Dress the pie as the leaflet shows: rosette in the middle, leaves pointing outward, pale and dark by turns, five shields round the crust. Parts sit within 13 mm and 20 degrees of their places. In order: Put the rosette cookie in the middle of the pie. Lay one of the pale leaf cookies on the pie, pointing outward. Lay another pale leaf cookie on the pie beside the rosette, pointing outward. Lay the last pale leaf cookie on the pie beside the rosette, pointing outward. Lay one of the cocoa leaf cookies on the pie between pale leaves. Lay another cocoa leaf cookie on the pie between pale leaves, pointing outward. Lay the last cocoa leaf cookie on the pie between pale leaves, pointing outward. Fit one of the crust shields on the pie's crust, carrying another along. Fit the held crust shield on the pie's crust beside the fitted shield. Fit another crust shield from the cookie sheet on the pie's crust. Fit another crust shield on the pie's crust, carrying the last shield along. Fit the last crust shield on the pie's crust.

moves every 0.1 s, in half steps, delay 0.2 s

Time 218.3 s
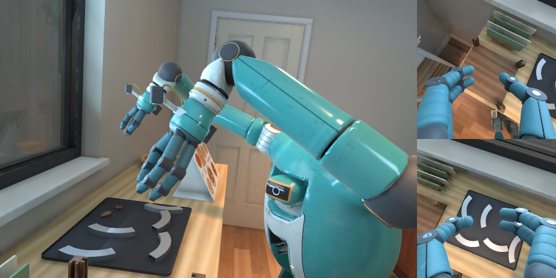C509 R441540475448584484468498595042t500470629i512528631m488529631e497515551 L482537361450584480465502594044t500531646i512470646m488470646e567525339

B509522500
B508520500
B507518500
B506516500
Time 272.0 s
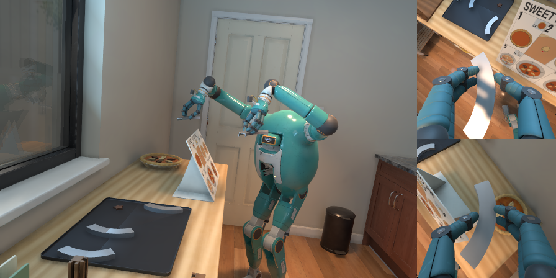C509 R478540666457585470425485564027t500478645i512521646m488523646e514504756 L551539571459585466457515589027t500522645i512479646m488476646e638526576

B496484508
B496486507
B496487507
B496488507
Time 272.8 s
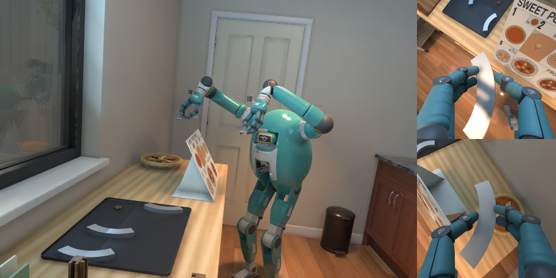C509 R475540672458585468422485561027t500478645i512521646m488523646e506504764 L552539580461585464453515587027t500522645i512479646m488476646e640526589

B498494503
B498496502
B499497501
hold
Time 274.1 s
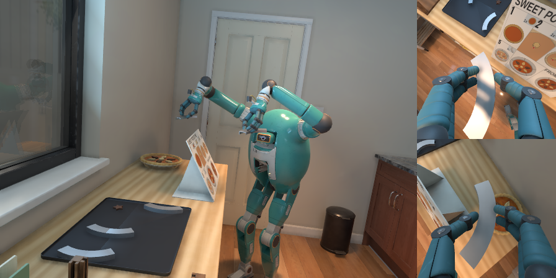C509 R474540673459585467422485560027t500478645i512521646m488523646e504504766 L552539583461585463452515586027t500522645i512479646m488476646e640526593

B521483524
B518485520
B509493510
hold
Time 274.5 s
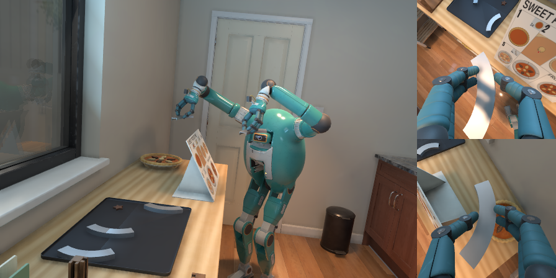C509 R467541664461585465418485556027t500478645i512521646m488523646e495504760 L551539578464585461447515583027t500522645i512479646m488476646e638526594

hold
hold
hold
hold
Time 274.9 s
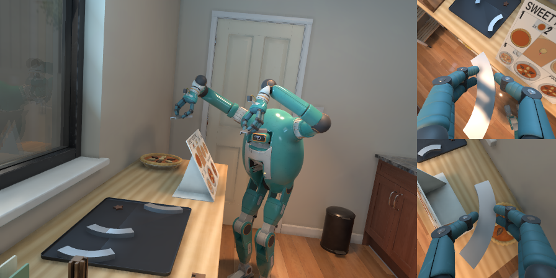C509 R468539663461585465418485555027t500478645i512521646m488523646e491504757 L552539578464585461446515583027t500522645i512479646m488476646e638526594

hold
hold
hold
hold
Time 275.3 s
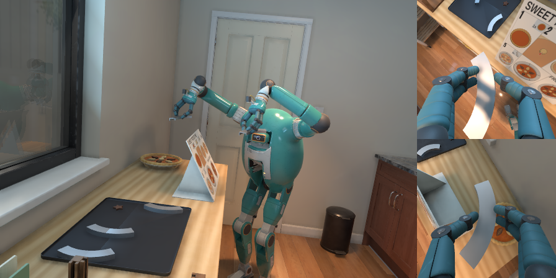C509 R467540663461585465418485555027t500478645i512521646m488523646e491504757 L551539578464585461446515583027t500522645i512479646m488476646e638526594

R466504523500494500500
R435508547498488501500
R420516562496486500500
R418524563496486500500
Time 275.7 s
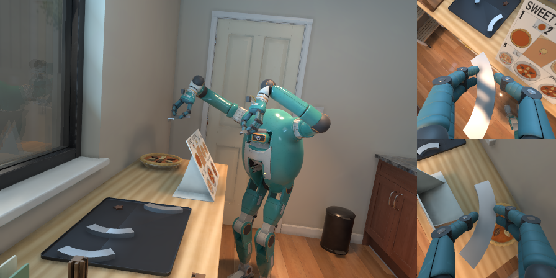C509 R462541666462585464416485552027t500478645i512521646m488523646e491505759 L551539577464585461446515583027t500522645i512479646m488476646e638526594

R417532561496486500500
R418540558498486501500
R422548557498484501500
R425554553496484502500e500524530
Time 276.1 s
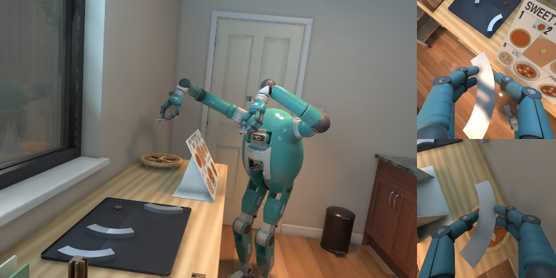C509 R444547680466584457411486543027t500478645i512521646m488523646e490511772 L551539578464585461446515583027t500522645i512479646m488476646e638526594

R429562552496486502500e499524522
R435570547496486502500e495528515
R442578542496484502500e492532508 L500500500
R447586540498484501500e492534501
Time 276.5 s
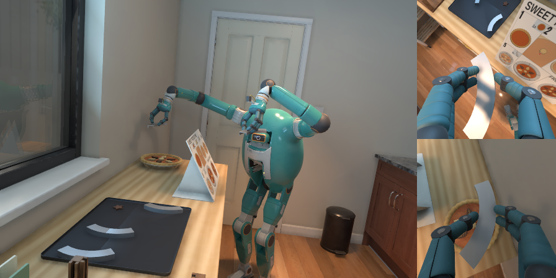C509 R428559691471583451407487533027t500478645i512521646m488523646e489517779 L551539578464585461446515583027t500522645i512479646m488476646e638526594

R455590532496486502500
R463596526496486502500
R474602520498484501500
R479600513498484501500
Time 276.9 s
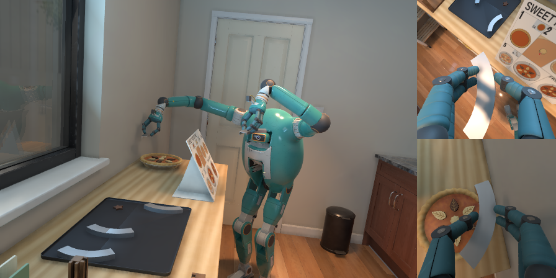C509 R418576699476581447404487524027t500478645i512521646m488523646e488525780 L551539578464585461446515583027t500522645i512479646m488476646e638525594

R488590507498488501500
R493572505496490502500
R499540503
hold
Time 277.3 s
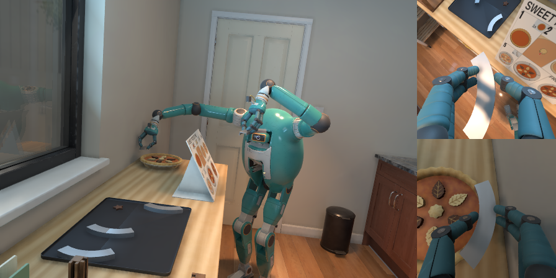C509 R413600702482580443402487513027t500478645i512521646m488523646e485537776 L551539578464585461446515583027t500522645i512479646m488476646e638526594

hold
hold
R497504493501496497500
R494508485499492498500
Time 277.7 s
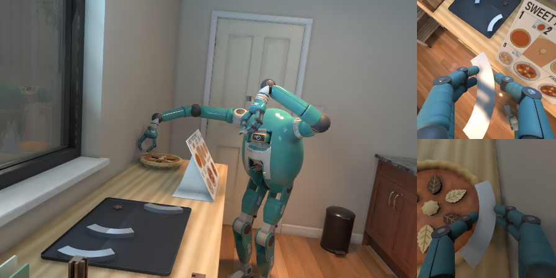C509 R413603702483579442402487511027t500478645i512521646m488523646e485540776 L551539578464585461446515583027t500522645i512479646m488476646e638526594

R493508483499492498500
R495508487499492498500
R498510490500494500500
R500516496500496500500
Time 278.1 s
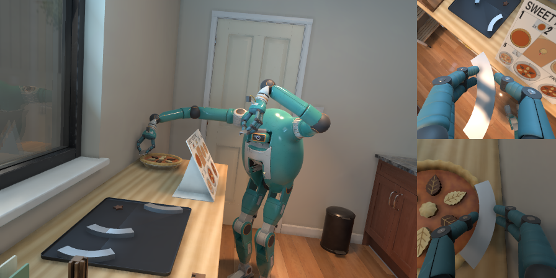C509 R412604700487580441401488506027t500478645i512521646m488523646e484543771 L551539578464585461446515583027t500522645i512479646m488476646e638526594

R502512495500494500500
R505506491500492500500
R505504491501494502500
R504504494500496504500
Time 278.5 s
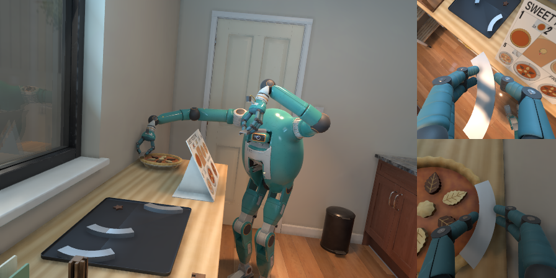C509 R412607698490580440401489502027t500478645i512521646m488523646e483545767 L551539578464585461446515583027t500522645i512479646m488476646e638526594

R501506497500496506500
R499508498501496508500
R498510496500496506500
R499508498502498506500
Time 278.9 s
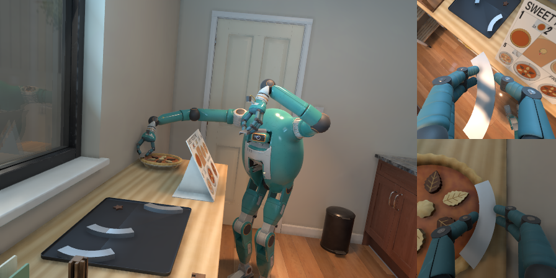C509 R413608697489579440401485498027t500478645i512521646m488523646e483546767 L551539578464585461446515583027t500522645i512479646m488476646e638526594

hold
R500500500
hold
hold
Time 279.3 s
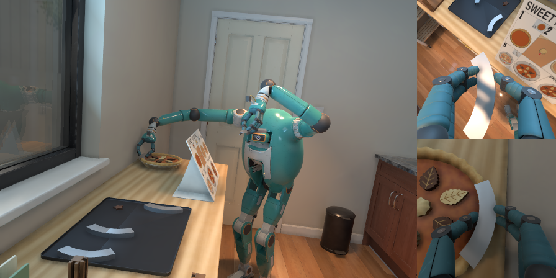C509 R413610696487580441402482496027t500478645i512521646m488523646e483546768 L551539578464585461446515583027t500522645i512479646m488476646e638526594

Rt500504499i500498500m500495499
R500502500t500501500i500499500m500498500
R500500500t500499500i500501500m500501500
R500496500t500498500i500502500m500502500
R500486500t500496500i500504500m500503500
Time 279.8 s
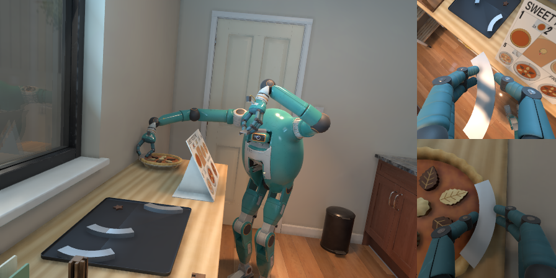C509 R413610696488580441402482496028t500477645i512521646m488524647e483546767 L551539578464585461446515583027t500522645i512479646m488476646e638526594

R500474500t500496500i500505500m500504500
R502460499500504500500t500496500i500505500m500502500e500470511
R504446498499508498500m500501500e502460514
R506428498498514496500
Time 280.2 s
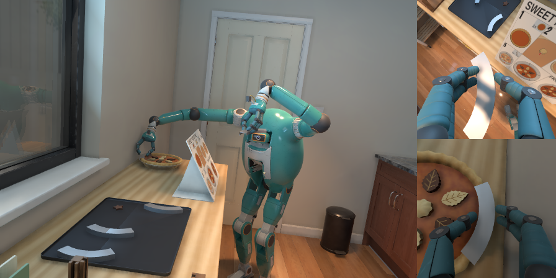C509 R413607696487580441402482496035t500474645i512524646m488527647e483545768 L551539578464585461446515583027t500522645i512479646m488476646e638526594

R509410496498520496500t500499500i500501500
R515402494500522496500i500501500m500501500
R518400490500522494500
R524402485500524494500
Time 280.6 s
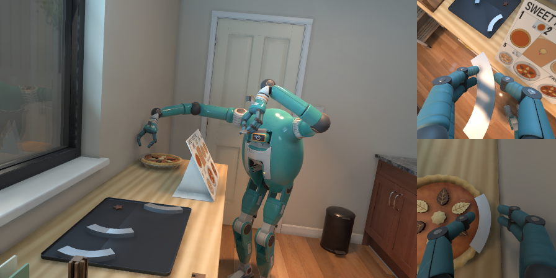C509 R414594696484579441402483505039t500471645i512527646m488528647e484534773 L551539578464585461446515583027t500522645i512479646m488476646e638526594

R532404482500524496500
R540406477500524496500
R547412472500524494500
R555422466500524494500e512456497
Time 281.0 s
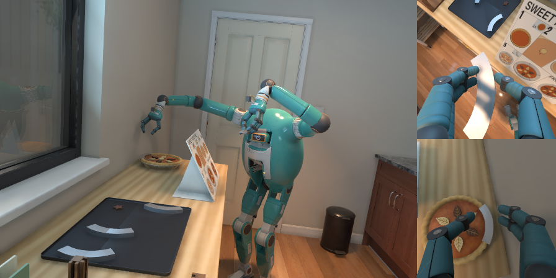C509 R419569693476580445404487524040t500471645i512528646m488528647e487523777 L551539578464585461446515583027t500522645i512479646m488476646e638526594

R562428463500524494500e510462493
R572438459500524494500e510466492
R578448454500524494500e506472482
R583460450500524494500e504472474
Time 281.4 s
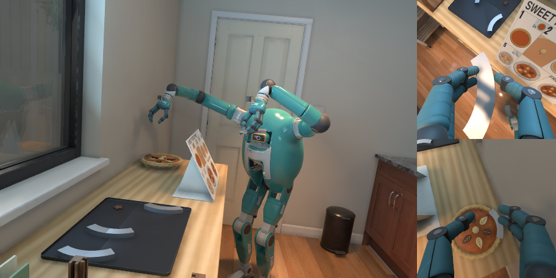C509 R431551685469581450409491541040t500471645i512528646m488528647e490515777 L551539578464585461446515583027t500522645i512479646m488476646e638526594

R585470449500524494500
R587476448500524494500
R589490447500524494500
R584494447498522496500
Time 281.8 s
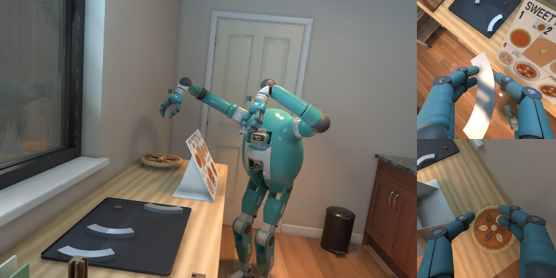C509 R449542675464582456418495557040t500471645i512528646m488528647e491508771 L551539578464585461446515583027t500522645i512479646m488476646e638525594

R572496454498520496500
R544498475500512496500
hold
R500500500
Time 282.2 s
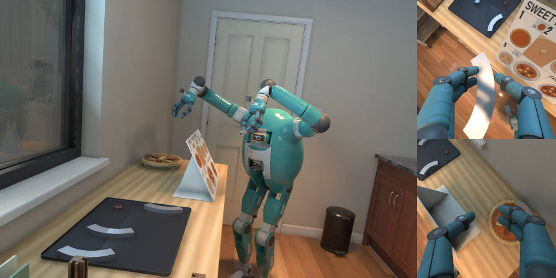C509 R467540664460583462429498570040t500471645i512528646m488528647e491503760 L551539578464585461446515583027t500522645i512479646m488476646e638526594

hold
hold
B499499495
B499498487
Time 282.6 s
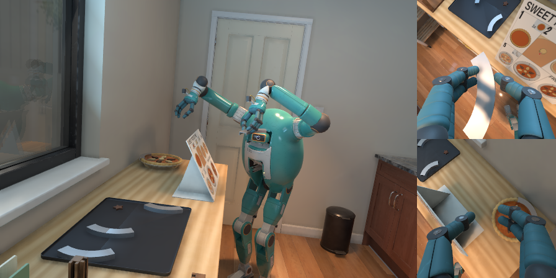C509 R469540663460584463430498571040t500471645i512528646m488528647e492503759 L551539578464585461446515583027t500522645i512479646m488476646e638526594

B498497478
B497495469
B496493461
B495492453
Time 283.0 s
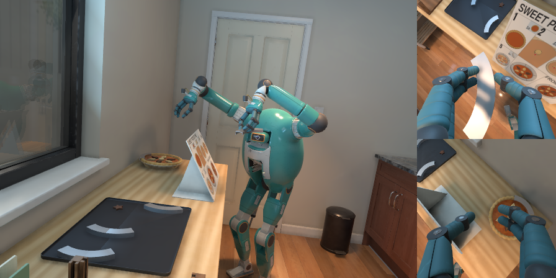C509 R467540669459584464433498574040t500471645i512528646m488528647e493503764 L546539581462585462449515585027t500522645i512479646m488476646e633526594

B494492446
B493491439
B493489434
B492488429
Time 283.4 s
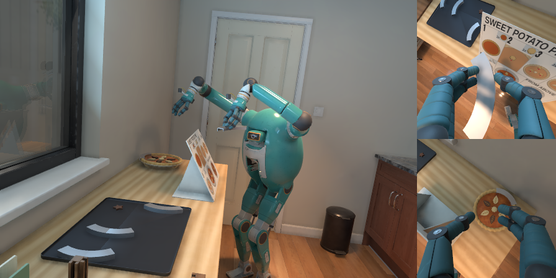C509 R460540694454584470444498583040t500471645i512528646m488528647e499503784 L526539596458585468462515591027t500522645i512479646m488476646e614526596

B492488425
B491488423
B491488421
B491488420
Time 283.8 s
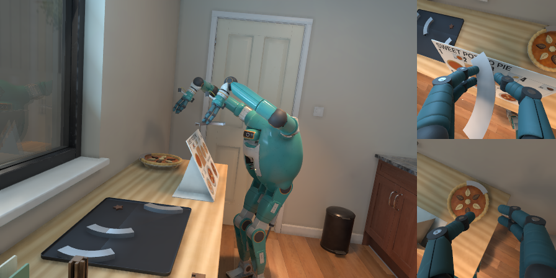C509 R456540734449584481463498593040t500471645i512528646m488528647e514503813 L500539624452585478482515597027t500522645i512479646m488476646e586526605

B491488420
B491488422
B492488425
B492488428
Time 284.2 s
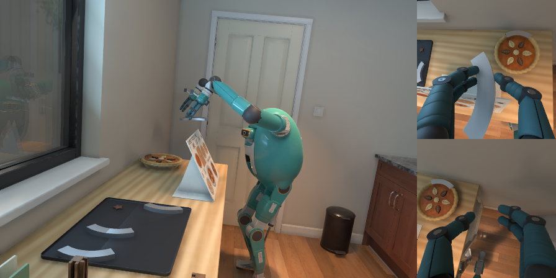C509 R463540778446584494486498599040t500471645i512528646m488528647e539503841 L478539661448585490507515599027t500522645i512479646m488476646e557526622

B493489432
B493490437
B494491444
B495492451
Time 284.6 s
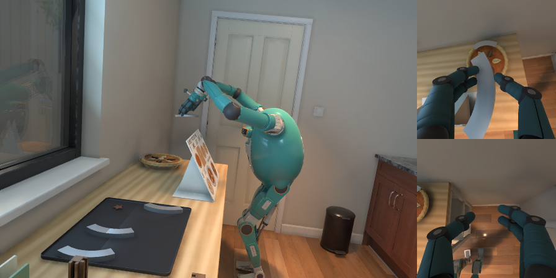C509 R479540817446584506509498600040t500471645i512528646m488528647e567503861 L467539699447585502528515595027t500522645i512479646m488476646e535526643

B496494458
B496495466
B497496475
B498497484
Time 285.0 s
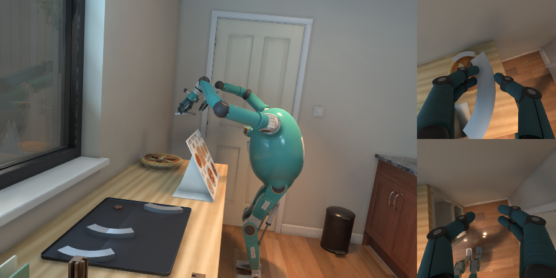C509 R495540841447584514524499597040t500471645i512528646m488528647e588503871 L465539726448585510543515589027t500522645i512479646m488476646e523526660

B500499493
hold
hold
hold
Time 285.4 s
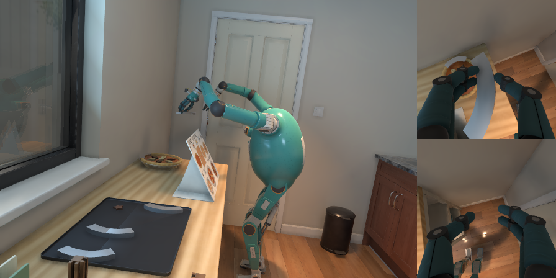C509 R501540848448584517530499595040t500471645i512528646m488528647e596503873 L465539735448585513548515587027t500522645i512479646m488476646e520526667

hold
hold
hold
hold
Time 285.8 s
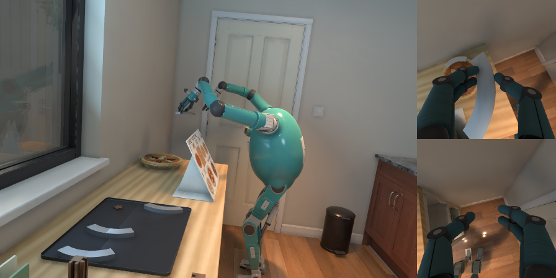C509 R501540848448584517530498596040t500471645i512528646m488528647e596503873 L465539735449585513548515587027t500522645i512479646m488476646e520526666

L465512493498492502500
L429528485496486504500
L419548484494482503500
L423566485491480505500
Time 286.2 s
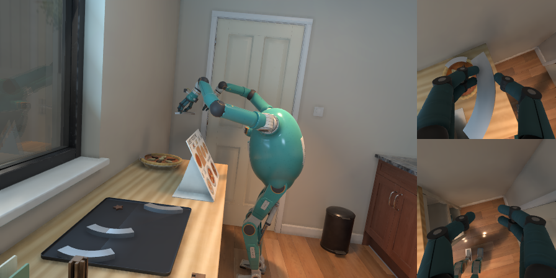C509 R501540848448584518530498596040t500471645i512528646m488528647e596503873 L462540734448584512545516588027t500522645i512479646m488476646e519526667

L433580486493480505500
L445590489493480505500
L455594492493478505500
L463598492491478505500
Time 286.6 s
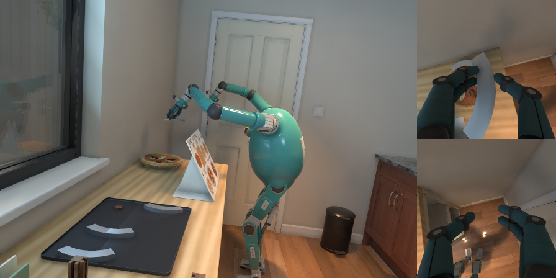C509 R501540848448584518530498595040t500471645i512528646m488528647e596503873 L445554730445583499532522592027t500522645i512479646m488476646e516531672

L472602495491480505500
L478604498493480505500
L484606497493480505500
L490604499493480505500
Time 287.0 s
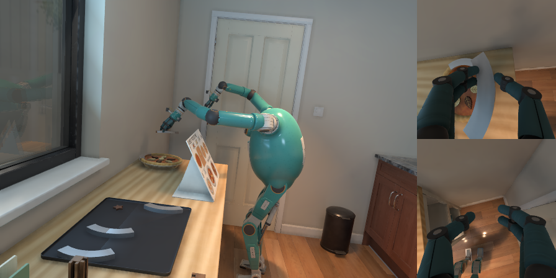C509 R501540848448584518530498596040t500471645i512528646m488528647e596503873 L437572728443581487518528594027t500522645i512479646m488476646e514541678

L494590501494484503500
L498570502496488502500
L500540500498492502500
hold
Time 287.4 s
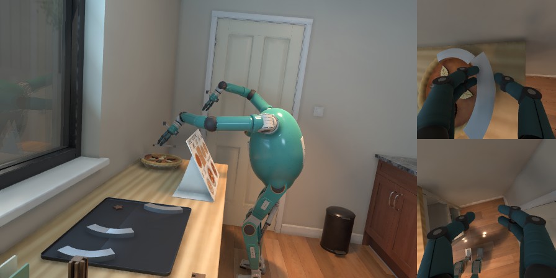C509 R501540848448584518530498595040t500471645i512528646m488528647e596503873 L433597728443578473501534594027t500522645i512479646m488476646e514551685

hold
hold
L493502485500492500500
L486504473502484500500
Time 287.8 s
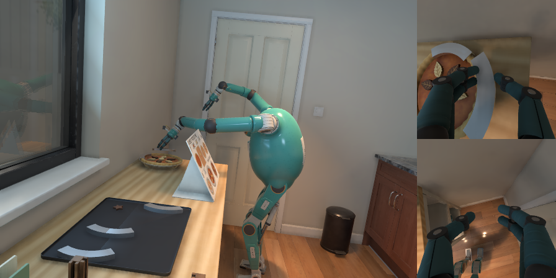C509 R501540848448584518530498596040t500471645i512528646m488528647e596503873 L433602728443577470498535594027t500522645i512479646m488476646e514553687

L486504473502482500500
L490504479502486502500
L493510489
L499514494500498500500
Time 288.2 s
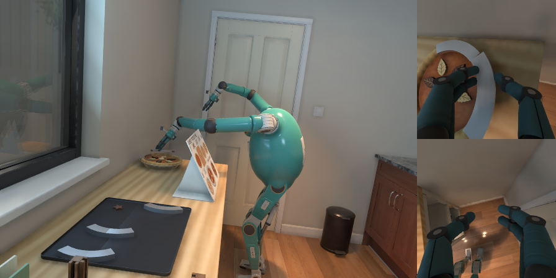C509 R501540848448584518530498595040t500471645i512528646m488528647e596503873 L431603723447577465488534593027t500522645i512479646m488476646e514554688

L501512494
L501506492
L499504492504498500500
L499504492510496501500
